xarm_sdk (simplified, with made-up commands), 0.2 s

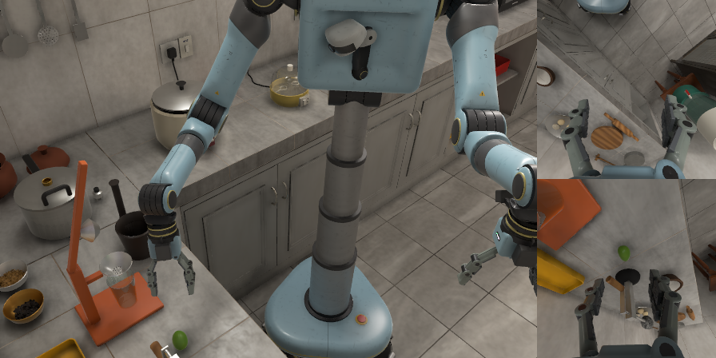R 524 -410 164, 34 11 -93, -23 97 4, 70. L 614 241 383, 0 0 -100, 0 100 0, 104. Camera 1198 -108 1084, -76 -8 -64, -11 99 -1
right.set_servo_cartesian([524.0, -410.3, 164.1, 177.8, 20.8, -167.4])
right.set_gripper_position(572)
left.set_servo_cartesian([613.7, 241.2, 383.3, 179.9, 0.0, 180.0])
left.set_gripper_position(850)

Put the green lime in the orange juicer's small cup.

right.set_servo_cartesian([539.4, -408.8, 133.6, 179.4, 20.6, -166.3])
left.set_servo_cartesian([613.5, 241.2, 383.3, 180.0, 0.0, 180.0])
